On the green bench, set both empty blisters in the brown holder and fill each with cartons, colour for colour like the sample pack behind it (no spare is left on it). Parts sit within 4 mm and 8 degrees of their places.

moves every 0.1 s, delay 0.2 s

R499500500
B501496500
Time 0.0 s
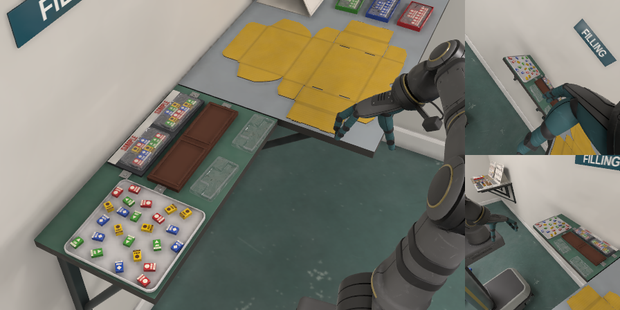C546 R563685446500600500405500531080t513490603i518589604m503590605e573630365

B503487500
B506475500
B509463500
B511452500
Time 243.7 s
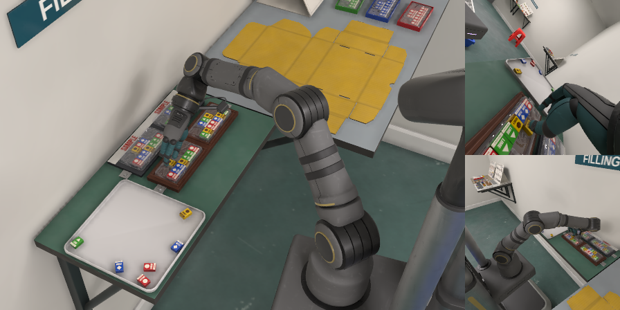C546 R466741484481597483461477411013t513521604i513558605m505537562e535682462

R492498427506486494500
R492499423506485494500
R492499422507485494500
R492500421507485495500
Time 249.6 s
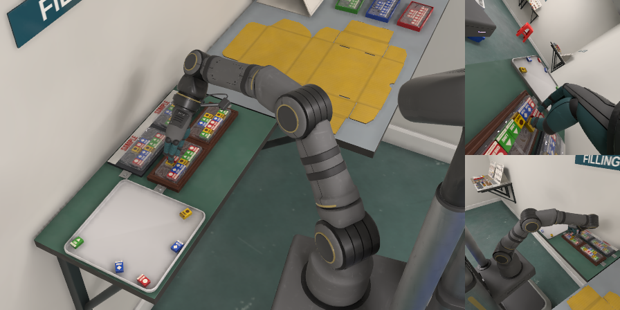C546 R469742491482598492458485410005t513527604i513552605m505537556e535683463

hold
hold
hold
hold
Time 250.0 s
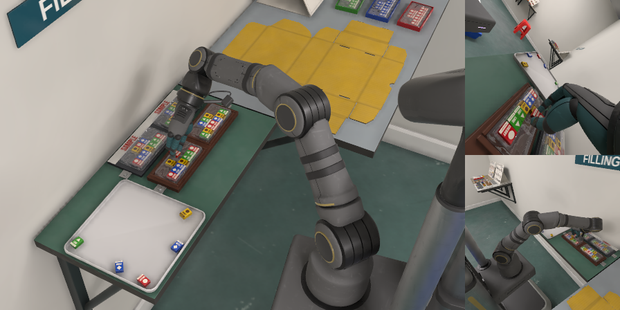C546 R469743494481598492457484411005t513527604i513552605m505537556e535684464

hold
R499499499
hold
hold
R500500499
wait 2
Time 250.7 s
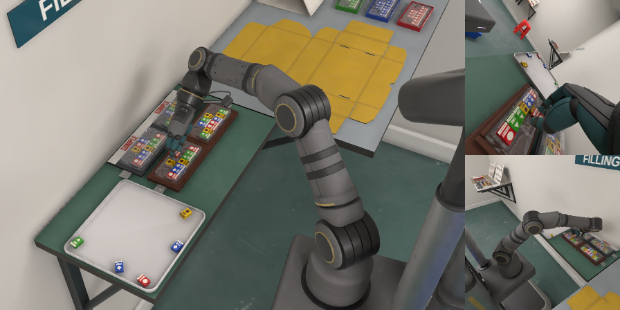C546 R469743493481598492457485411005t513527604i513552605m505537556e535684464

R500502501500500501500
R501504502501499502500
R501506501
R501505500
R502503499500500501500
R503502499
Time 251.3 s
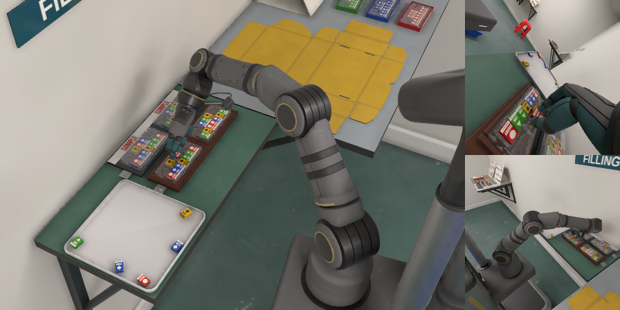C546 R469744494479598493458484411005t513527604i513552605m505537556e536684464

R502502499499500499500
R500502500498500497500
R498502499
R498501498499500498500t501503499
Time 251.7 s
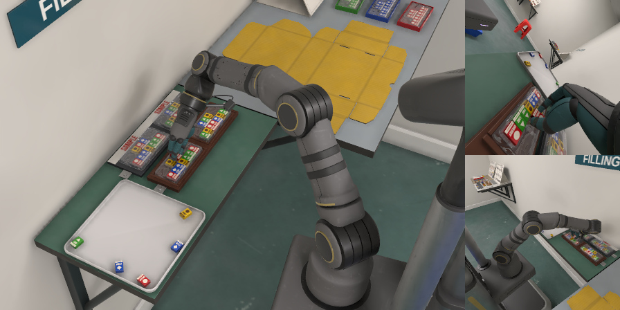C546 R470745493479598492458484411005t513527604i513552605m505537556e536684464

R498500498t500501500i500499500
Rt500499500i500501500
Rt500499500i500502500
Rt500498500i500502500
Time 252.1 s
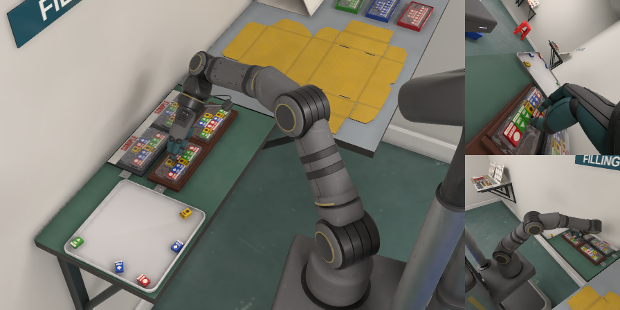C546 R469746493481598491457484411006t513526604i513552605m505537556e535684464

Rt500498500i500503500
Rt500498500i500503500
Rt500498500m500500501
Rt500498500m500499503
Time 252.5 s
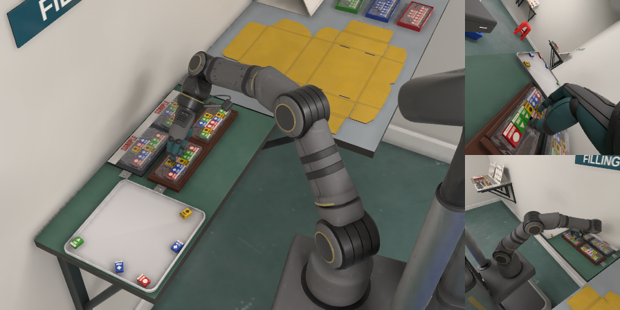C546 R469746493481598491457484411009t513524604i513555605m505537556e535684464

Rt500498500
Rm500499503
Rm500500503
Rm500500502
Rm500500502
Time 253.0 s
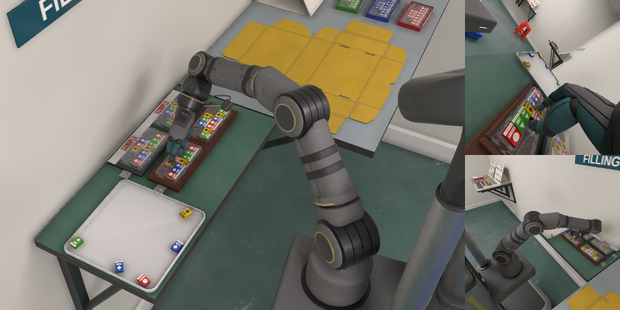C546 R469746493481598491457484411012t512522604i513557605m505536561e535684464

Rm500501502
hold
R500499500
R500493500
R499488499
R497487492500503499500
R494490483500506499500
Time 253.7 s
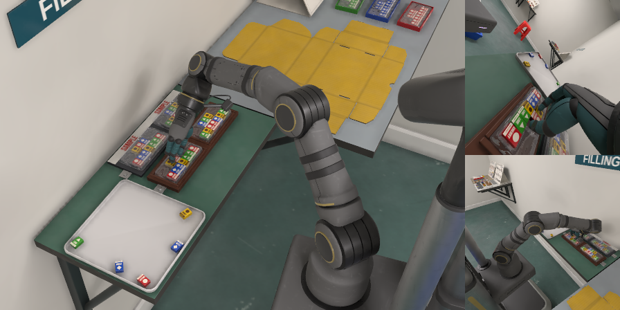C546 R469744493481598491458484411012t512522604i513557605m505537563e535684464

R489493469501511498500
R485495457501516497500
R480496445501520495500
R477498437501523495500
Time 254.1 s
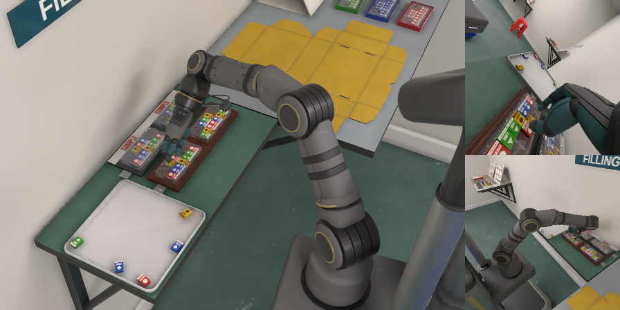C546 R467741486482598493450485415012t512522604i513557605m505537563e538677456

R476499433501524495500
R476500432501525495500
R476500432500524494500
R475500432499524494500
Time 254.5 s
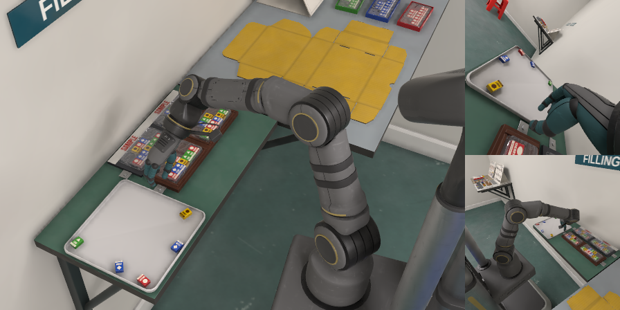C546 R459741464488599499427490432012t512522604i513557605m505537563e542669440

R475500432499525495500
R476502433499525496500
R478506439499522496500
R480510447498519497500
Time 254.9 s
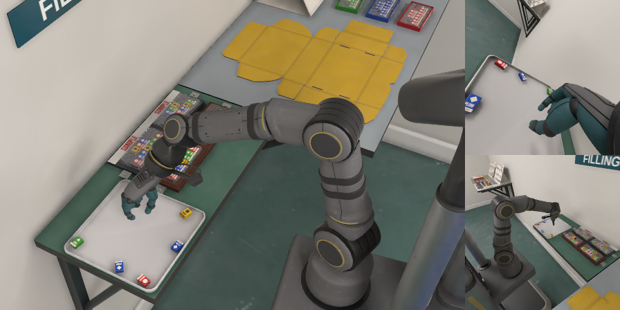C546 R451741437496600502408497460012t513522604i513557605m505537563e545666430

R484511460498515498500
R489510471498511499500
R494507484
hold
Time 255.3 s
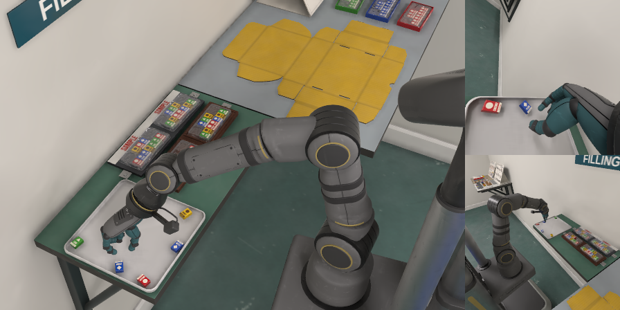C546 R445745422500600501403500478012t513522604i513557605m505537563e542666427

R499501500500501500500
hold
hold
hold
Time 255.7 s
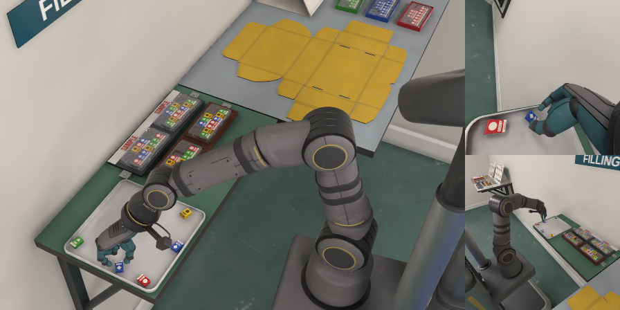C546 R444746419500600500402500481012t513522604i513557605m505537563e541667427

hold
hold
hold
R501500501
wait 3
R499503501
R499507501499500499500
R499509501
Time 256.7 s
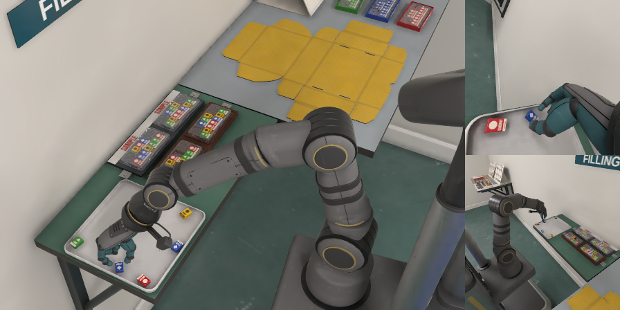C546 R445746419500600500402500481012t513522604i513557605m505537563e541667427

R499509501
hold
hold
hold
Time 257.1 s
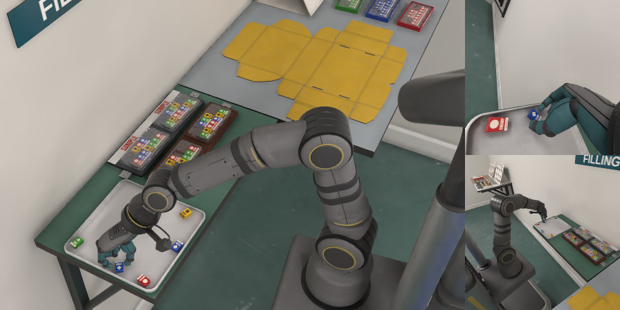C546 R444749419501600500402501481012t513522604i513557605m505537563e539667428

Rt500503500i500498500
Rt500505500i500496500
Ri500496500
Rt500504500i500495500
Rt500504500i500495500
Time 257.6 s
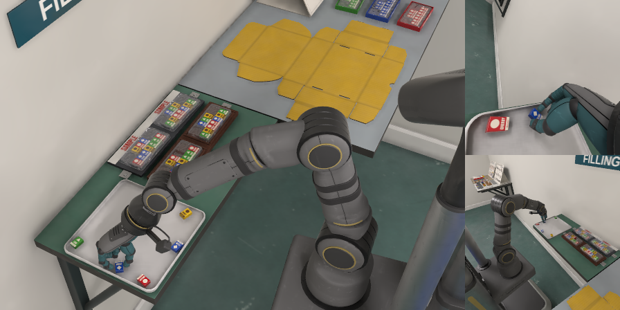C546 R444749419501600500402501481007t513526604i513554605m505537563e539667428

Rt500501499i500498499
Rt501505498i501495498m500500498
Rm500500497
Rt501506499
Rt500505499m500500497
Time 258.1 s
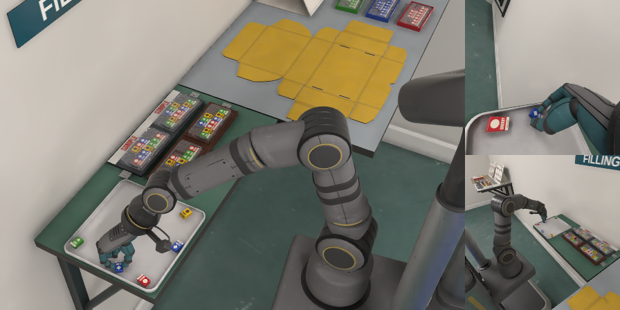C546 R444749419501600500402501481005t513527604i513552605m505537562e539667428

hold
Rm500500497
hold
hold
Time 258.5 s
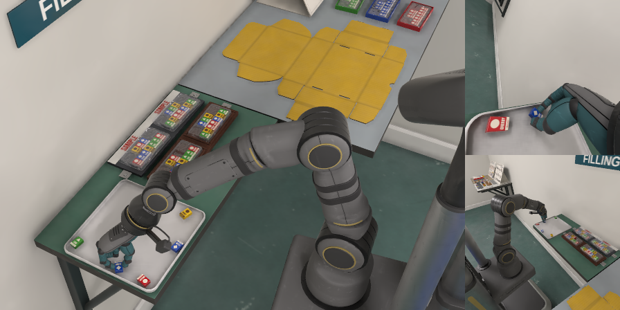C546 R444749419501600500402501481005t513527604i513552605m505537558e539667428

R500493500
R501487501
R502483506500504501500
R504483513499510501500
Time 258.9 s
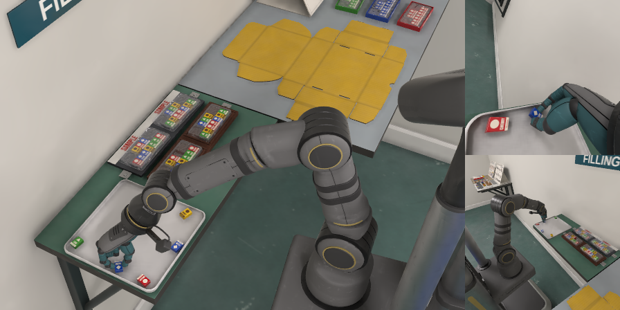C546 R444747419501600500402501481005t513527604i513552605m505537557e540667427

R507483522498518501500
R511484531497525502500
R515489539497532503500
R516494545497537503500
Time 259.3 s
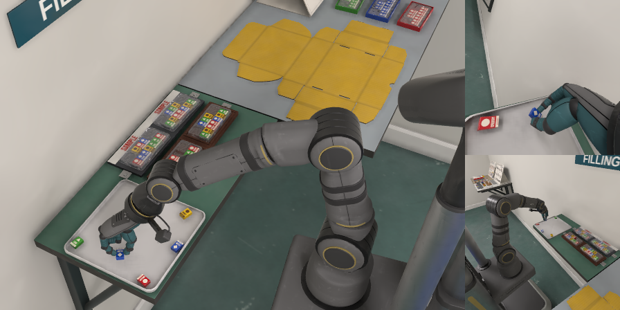C546 R447742426499600498400499500005t513527604i513552605m505537557e546666425

R517498548497540504500
R518499549497541504500
R518500549498541505500
R518500549499541505500
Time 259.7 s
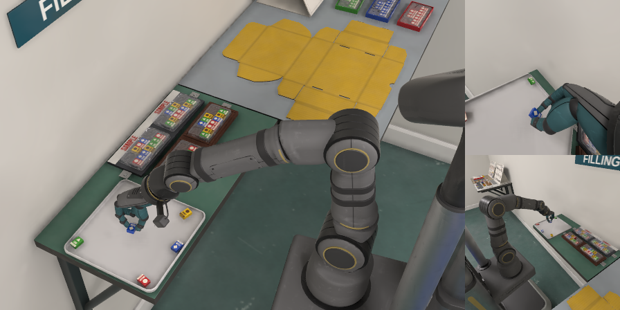C546 R452740442493600495411496545005t513527604i513552605m505537557e552665424

R517500549500541506500
R517500549500541506500
R517500548501541505500
R518500548502541505500
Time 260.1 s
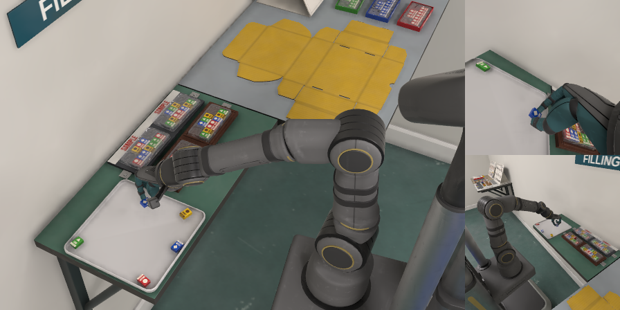C546 R458740459484599499443492582005t513527604i513552605m505537557e552665424

R517500547503541505500
R517500548503541505500
R517502548503541504500
R517503547504541504500
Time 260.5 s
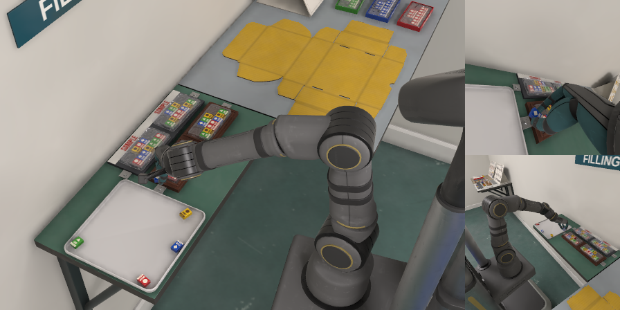C546 R463740476480597510489488599005t513527604i513552605m505537557e547665427

R515505542504537503500
R512506536504532502500
R509506528503524501500
R507505520503517501500
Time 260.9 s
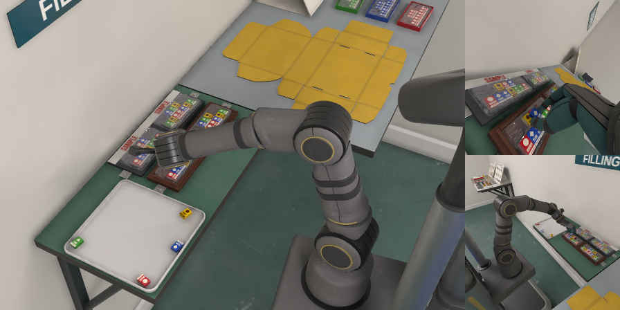C546 R468741491483596522535485593005t513527604i513552605m505537557e538668433

R504503511502510501500
hold
hold
hold
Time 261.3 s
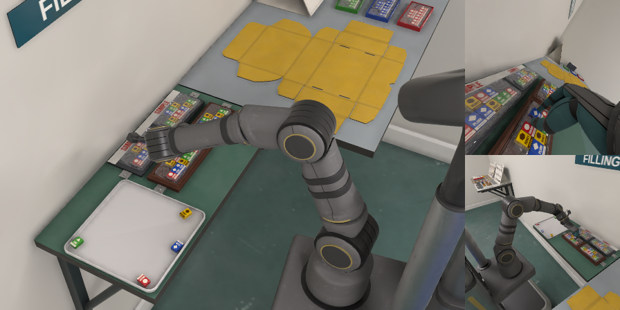C546 R470743497486595527549483585005t513527604i513552605m505537557e533671436

R500501500501500501500
R501503499
R501504500501500501500
R500504500
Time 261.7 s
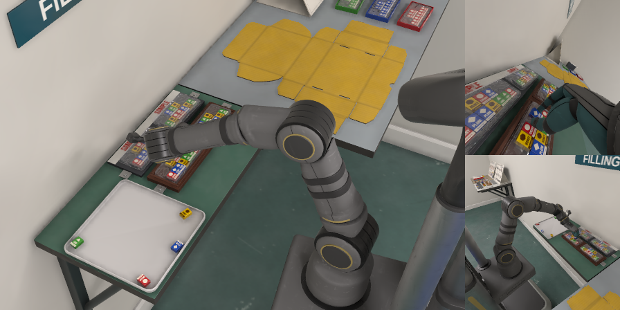C546 R470743497485595528550483585005t513527604i513552605m505537557e533670436

R500503499
R500502497499500500500
R501501498493499499500
R500501502486498497500
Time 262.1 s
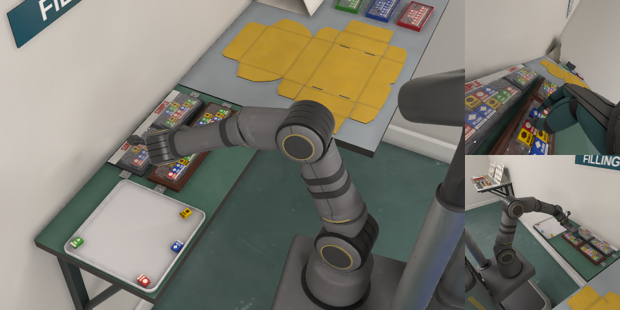C546 R470744496485595528550483585005t513527604i513552605m505537557e533671436

R499500505481498493500
R497500506481498491500t501504499i500497499m500500499
R498500504486498493500t500501500i500499500
Rt500499500i500501500m500500501
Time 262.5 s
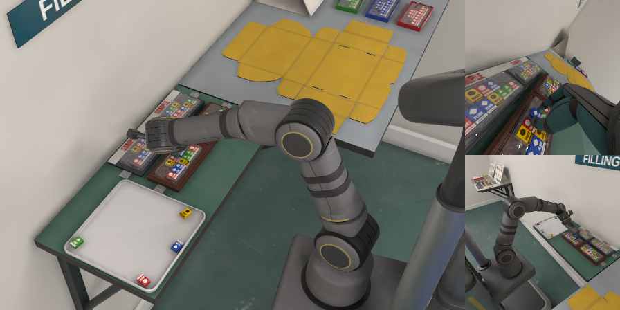C546 R470745496491599510547496588005t513527604i513552605m505537556e532672439

Rt500499500i500501500m500500501
R500500500t500498500i500502500
Rt500497500i500502500
Ri500502500
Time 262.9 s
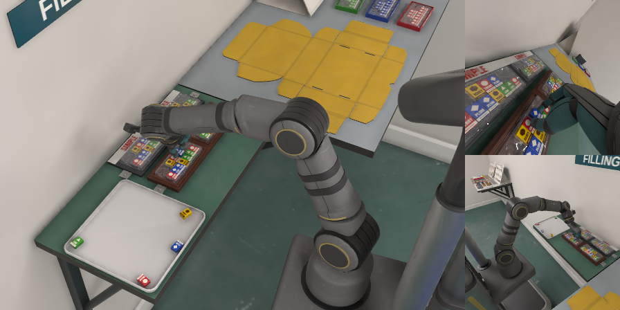C546 R470745497494600503546500589007t513525604i513554605m505537557e531673440

Rt500497500i500502500m500500502
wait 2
Rm500500502
hold
Rm500500502
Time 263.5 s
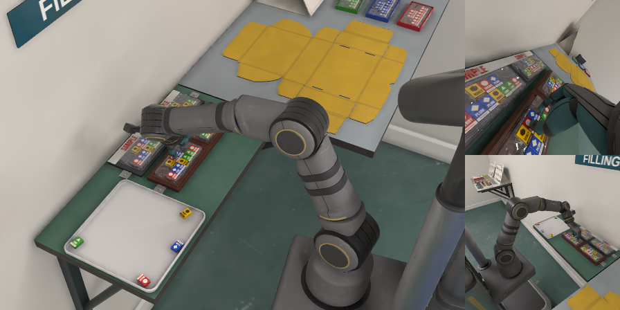C546 R470745497494600503546500589012t512522604i513556605m506537560e531673440

Rm500500502
R500499501
R500494501
R500488500t500497500i499503500m500500501
R503485498500497499500t500491500i499509500
R508485496500492499500t501486500i500514500
R515483493500484499500t500484500i500516500
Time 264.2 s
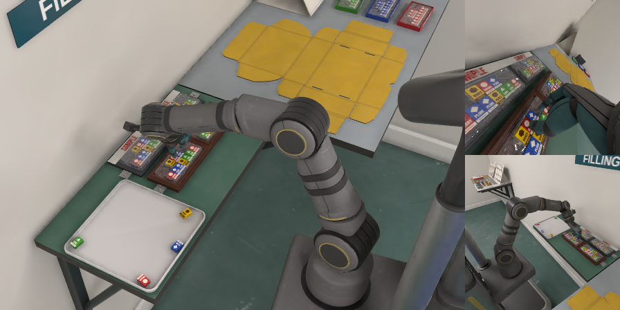C546 R470742496494600503546500589017t512519604i513560605m506537562e532672439

R521478489499478498500
R527472486499472498500t500494500
R531469484499468497500
R533467483499466497500
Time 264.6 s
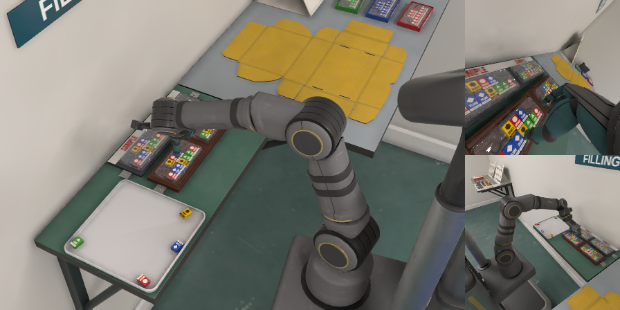C546 R476736494495600502527499596039t512504605i513575605m506537562e544667432

R532467482500466497500
R529469484500468497500
R526474486500472498500
R519480490500479498500
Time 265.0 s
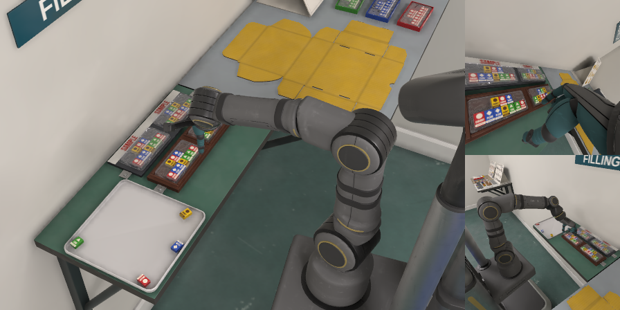C546 R487724488498600500487499599040t513503605i513576605m506537562e562665419

R513486493500485499500
R507492497
hold
R500499500499499499500
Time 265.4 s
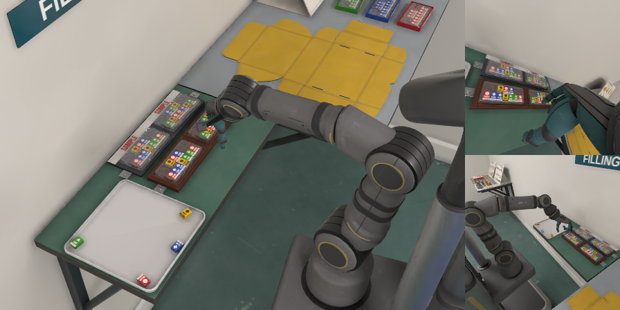C546 R494718484499600501463499593040t513503605i513576605m506537562e570666414

hold
hold
hold
hold
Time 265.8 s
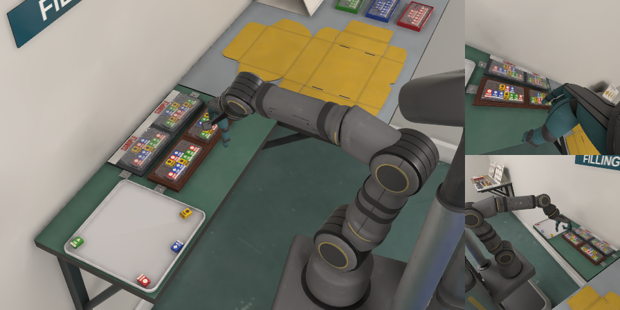C546 R495717484500600500461500592040t513503605i513576605m506537562e570666414

hold
hold
hold
hold
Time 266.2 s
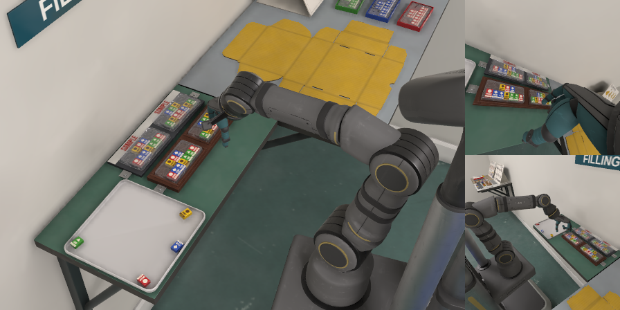C546 R495717484500600500461500592040t513503605i513576605m506537562e570666414

hold
hold
hold
hold
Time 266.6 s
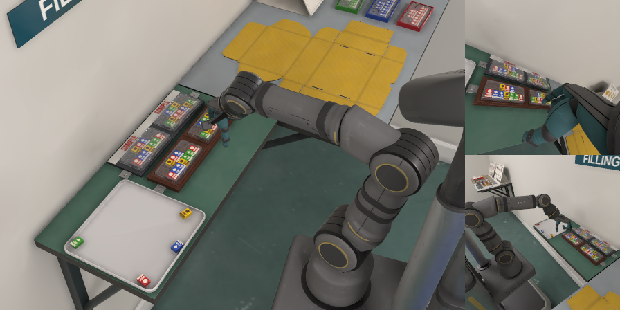C546 R495717484500600500461500592040t513503605i513576605m506537562e570666414

done
